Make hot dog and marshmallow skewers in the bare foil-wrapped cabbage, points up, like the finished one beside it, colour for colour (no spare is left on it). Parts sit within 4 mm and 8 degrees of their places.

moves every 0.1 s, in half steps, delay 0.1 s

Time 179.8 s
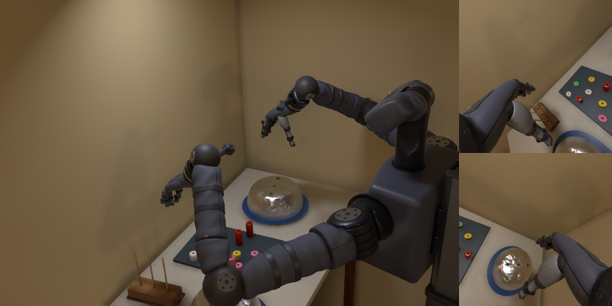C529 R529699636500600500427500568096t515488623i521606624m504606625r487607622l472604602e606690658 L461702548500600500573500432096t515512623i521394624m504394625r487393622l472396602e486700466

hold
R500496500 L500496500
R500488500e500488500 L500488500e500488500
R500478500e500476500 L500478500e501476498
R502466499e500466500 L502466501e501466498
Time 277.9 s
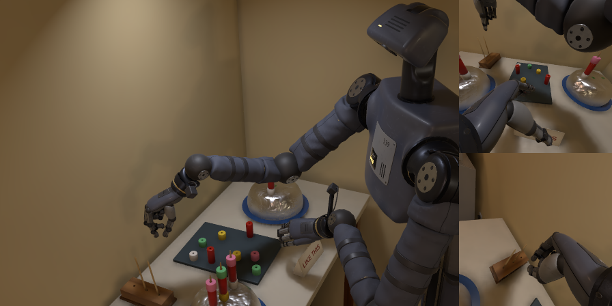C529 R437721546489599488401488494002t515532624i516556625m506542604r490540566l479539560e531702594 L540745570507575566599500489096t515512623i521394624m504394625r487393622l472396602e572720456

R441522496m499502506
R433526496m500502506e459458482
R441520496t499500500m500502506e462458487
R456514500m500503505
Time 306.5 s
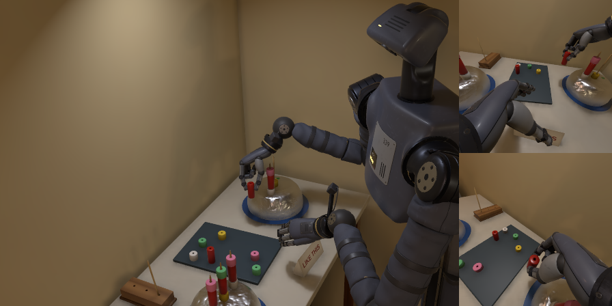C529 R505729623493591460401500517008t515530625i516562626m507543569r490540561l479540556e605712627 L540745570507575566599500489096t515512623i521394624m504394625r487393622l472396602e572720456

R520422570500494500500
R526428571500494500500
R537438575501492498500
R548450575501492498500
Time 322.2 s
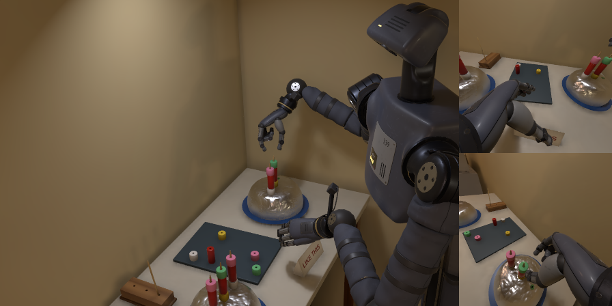C529 R525716658502591459400500496022t515521624i515573625m506543572r490541564l478540558e609700641 L540745570507575566599500489096t515512623i521394624m504394625r487393622l472396602e572720456

hold
Rl501499501
R499500496t500504500i500497500
R486500475502502501500t500505500i500496500
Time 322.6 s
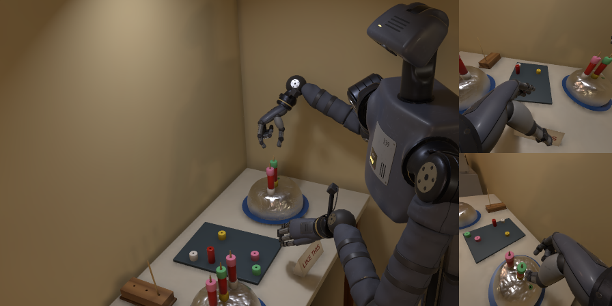C529 R524715657502591459400500496021t515522624i515572625m506544574r490541566l479539559e609700641 L540745570507575566599500489096t515512623i521394624m504394625r487393622l472396602e572720456

R470498450504504501500t500505500
R456496426506506502500t500504500i500496500
R446494408506508502500t500504500
R442496401508510502500t500504500i500496500
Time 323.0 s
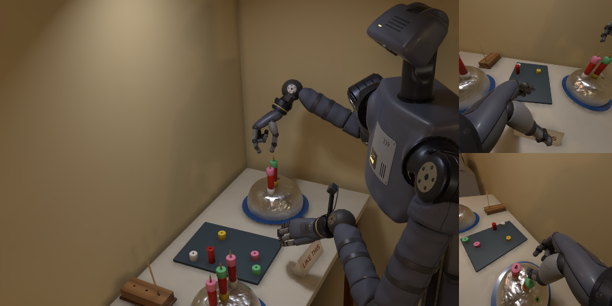C529 R516714643500593462400500500013t515528624i516568625m506544574r490541566l479539559e608703638 L540745570507575566599500489096t515512623i521394624m504394625r487393622l472396602e572720456

R440496401508510502500t500504500i500496500
R440496402506510502500t500504500i500496500
R440494402506510502500t500504500i500496500
R442494401508510502500t500504500i500496500
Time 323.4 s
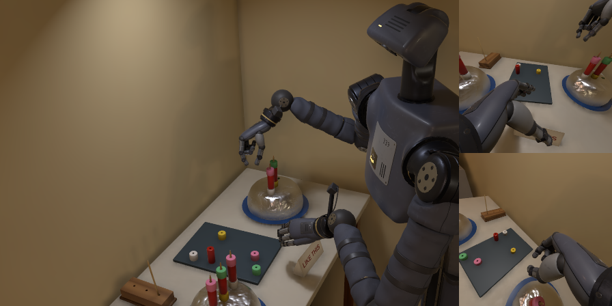C529 R503714622496595468400499507006t515533624i516564625m506544574r490541566l479539559e600705638 L540745570507575566599500489096t515512623i521394624m504394625r487393622l472396602e572720456

R442494401508510502500t500504500i500496500e432516492
R442496401508510502500t500504500i500496500
R440498401508510502500i500496500
R440498402508510502500t500503499i500497499
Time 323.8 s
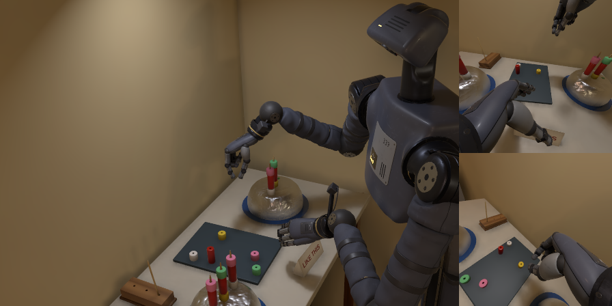C529 R491713601493596474401497515000t516537624i516559625m506544574r490541566l479539559e584708635 L540745570507575566599500489096t515512623i521394624m504394625r487393622l472396602e572720456

R442500401506510502500t501515495i502485495m500500498r500500498l500500499
R442504401506508502500t500503499i501496499m501500500r500499500l500500501
R442506401508508502500t501511496i502489496m500500498r500500498l500500499
R442508401508510502500t500504499i501496499m500500497r500500497l501500497
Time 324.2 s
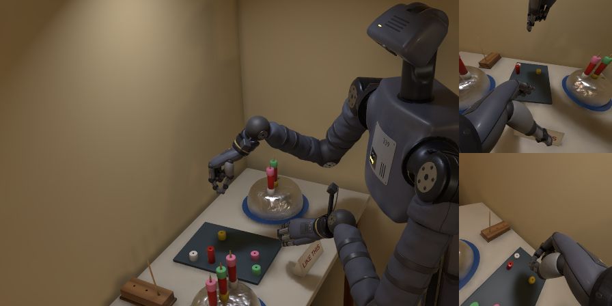C529 R478714580490597480402495521000t516542623i517553624m506544573r491540565l479539559e563711623 L540745570507575566599500489096t515512623i521394624m504394625r487393622l472396602e572720456

R441510399508510502500t499497501i499503501m500500501r500500501l500500501
R440512401508508502500t500499500i500501500m500500501r499500500l500501500
R442512401507508504500t499496501i499502501m500500502r499500502l500500502
R444514404506510502500t500497501m500500501r500500502
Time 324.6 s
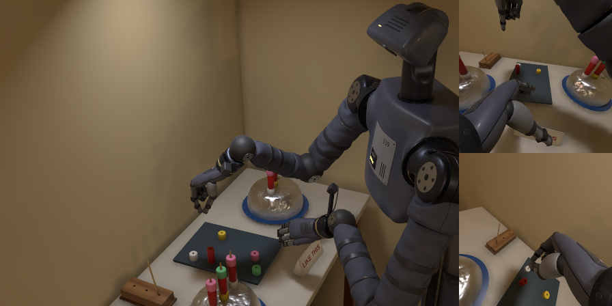C529 R466716559488598486404492527000t515540623i516555625m506544573r490540564l479540559e548713605 L540745570507575566599500489096t515512623i521394624m504394625r487393622l472396602e572720456

R444516404506510502500r500500502
R444516404508508502500m500500501e438468433
R445516406508508502500e432452452
R454512427505508504500e447458458
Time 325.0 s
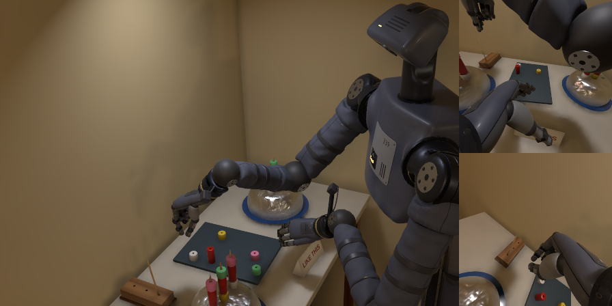C529 R454719539486599493406489533000t515537624i516556626m506544574r490540566l479539560e535706589 L540745570507575566599500489096t515512623i521394624m504394625r487393622l472396602e572720456

R468508450501506502500
R486504475
hold
R500500500500500500500
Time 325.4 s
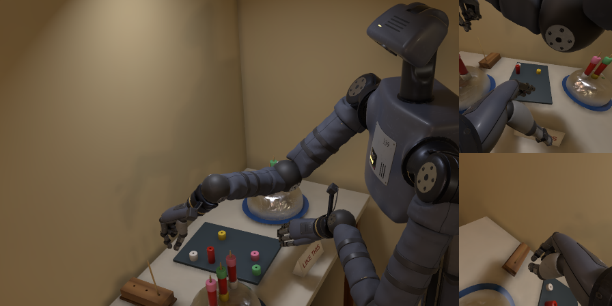C529 R449720532485599494407488536000t515537625i516556626m506544574r490540566l479539560e531703583 L540745570507575566599500489096t515512623i521394624m504394625r487393622l472396602e572720456

hold
hold
hold
Rt499494500m499495502
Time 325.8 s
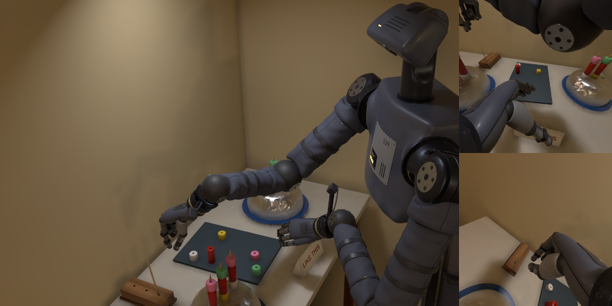C529 R449720532485599494407488536000t515537625i516556626m506544574r490540566l479539560e531703583 L540745570507575566599500489096t515512623i521394624m504394625r487393622l472396602e572720456

Rm499499507
Rm500501508
Rt500498500m500502509
Rm500500507
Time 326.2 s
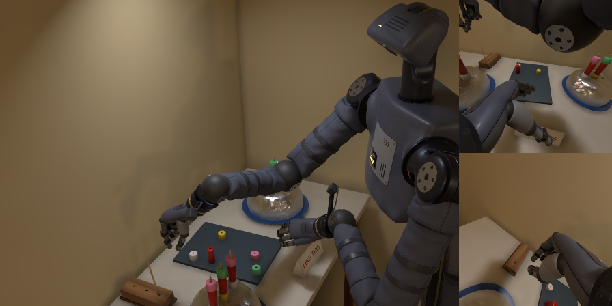C529 R449720532485599494407488536002t514532625i516556625m506543583r490540566l479539560e531703583 L540745570507575566599500489096t515512623i521394624m504394625r487393622l472396602e572720456

Rm500499506
Rm500499506
Rm500500506
Rm500500506
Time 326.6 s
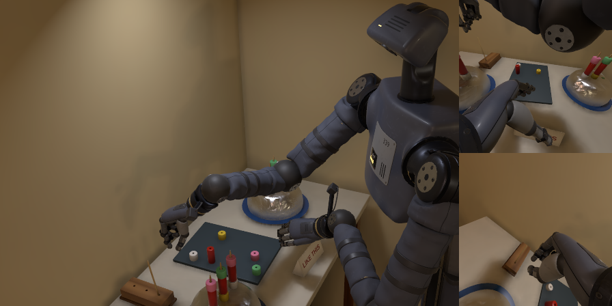C529 R449720532485599494407488536002t514532624i516556625m506541592r490540566l479539560e531703583 L540745570507575566599500489096t515512623i521394624m504394625r487393622l472396602e572720456

Rm500500506
Rm500500506
Rm500500506
R498502501m499501506
